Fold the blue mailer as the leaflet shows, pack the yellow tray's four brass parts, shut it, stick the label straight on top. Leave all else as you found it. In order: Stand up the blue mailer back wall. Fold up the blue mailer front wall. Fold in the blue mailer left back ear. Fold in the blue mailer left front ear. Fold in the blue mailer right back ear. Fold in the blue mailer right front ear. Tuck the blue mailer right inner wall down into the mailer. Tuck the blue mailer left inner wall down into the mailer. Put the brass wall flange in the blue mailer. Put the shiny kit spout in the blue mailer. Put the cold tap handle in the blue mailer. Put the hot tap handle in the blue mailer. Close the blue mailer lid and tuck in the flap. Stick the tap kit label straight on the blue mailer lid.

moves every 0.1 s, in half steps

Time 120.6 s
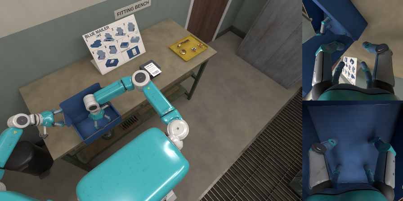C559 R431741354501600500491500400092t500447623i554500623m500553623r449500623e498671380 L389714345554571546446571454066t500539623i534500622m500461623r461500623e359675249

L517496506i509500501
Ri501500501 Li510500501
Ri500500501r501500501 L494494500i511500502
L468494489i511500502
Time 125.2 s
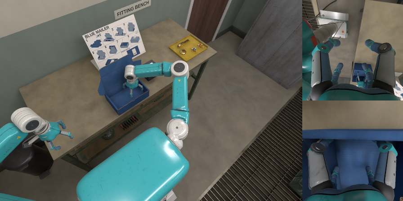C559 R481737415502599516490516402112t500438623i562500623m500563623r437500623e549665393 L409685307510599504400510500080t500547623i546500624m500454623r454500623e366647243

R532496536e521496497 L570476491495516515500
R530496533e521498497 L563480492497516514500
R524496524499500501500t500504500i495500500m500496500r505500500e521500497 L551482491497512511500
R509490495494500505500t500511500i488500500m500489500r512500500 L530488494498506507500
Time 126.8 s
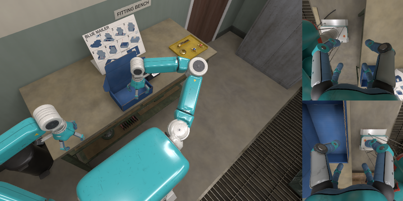C559 R492701382500600500490500401079t500454623i546500623m500546623r454500623e565650385 L421682305500600500401500510080t500547623i546500624m500454623r454500623e372640253

R527464413m500501500e521476481
R522470432
R515478451
R508490473
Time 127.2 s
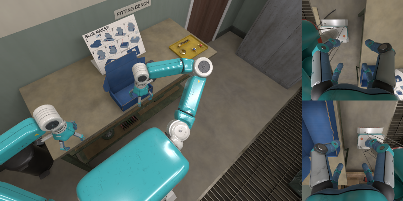C559 R496695369500600501490501401079t500454623i546500623m500546623r454500623e568646382 L421682305500600501401500510080t500547623i546500624m500454623r454500623e372640253

hold
hold
hold
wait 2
L503496497
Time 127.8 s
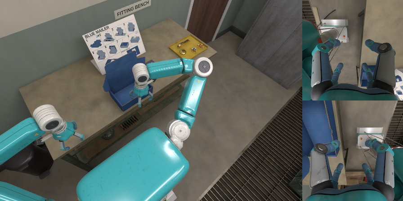C559 R496695368500600500490500401079t500454623i546500623m500546623r454500623e568646382 L421682305500600501400500510080t500547623i546500624m500454623r454500623e372640253

hold
R501496499
L500498497
hold
B500500499
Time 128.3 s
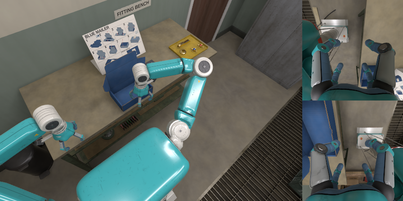C559 R496695368500600500490500401079t500454623i546500623m500546623r454500623e568646382 L421681305500600501401500510080t500547623i546500624m500454623r454500623e372640252

B499500492
B498500478
R503498497500502500500 L504498499500502500500 B496500462
B495499450
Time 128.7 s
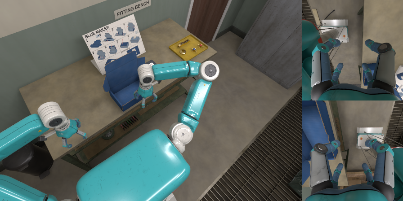C559 R504695366500600500482500402079t500454623i546500623m500546623r454500623e575646376 L425682309500600500402500518080t500547623i546500624m500454623r454500623e372640258

B494497441
R501498501 L500498503 B493496432
B493495424
B493492421
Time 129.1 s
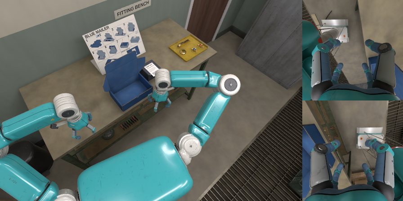C559 R524695360500600500464500407079t500454623i546500623m500546623r454500623e594646357 L435681318500600501407500536080t500547623i546500624m500454623r454500623e373640278

B493490422
B493488425
R500498497 B494486431
B496484439
